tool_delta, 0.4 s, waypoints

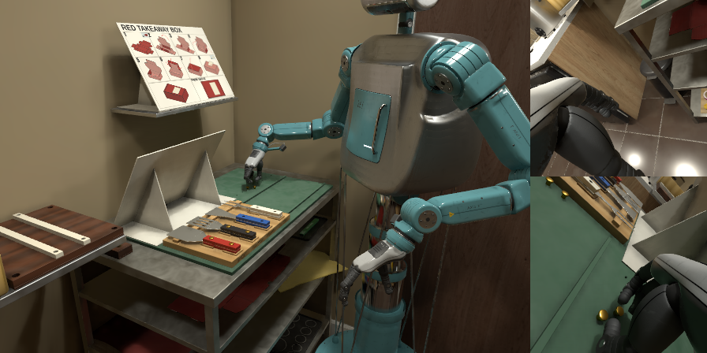R -47 538 1483, -4 100 -6, -56 -7 -82, 13, tips 18 27 106, 18 66 108, 6 44 74. L 237 548 759, 0 100 0, 96 0 26, 96, tips 15 12 123, 21 -106 124, 4 -106 125. Base. Camera 1432, 0 32 95, 100 0 0

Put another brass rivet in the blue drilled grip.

R504502523500500499501t500500500i500500500m500500499 L500500500 B500500500
